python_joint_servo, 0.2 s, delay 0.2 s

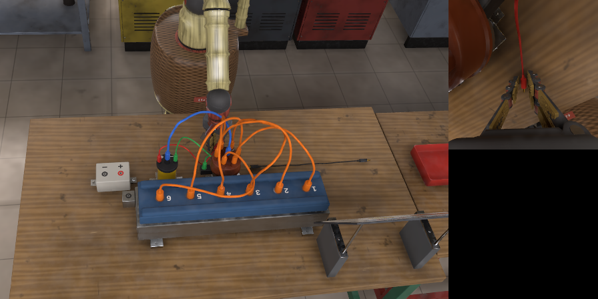R joints 3 -12 87 61 6 50 -149, 500 0 843, -11 9 -99, -63 -78 0, 20. Torso joints 221. Base. Camera 1589 -351 2262, -59 21 -78, 20 97 11
arm.servo_j([0.054, -0.202, 1.512, 1.067, 0.112, 0.881, -2.595])
arm.gripper.move(0.020)
torso.move(0.221)
base.move(0.000, 0.000, 0.000)

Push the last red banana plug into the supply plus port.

arm.servo_j([0.053, -0.200, 1.513, 1.067, 0.112, 0.878, -2.595])
arm.gripper.move(0.000)
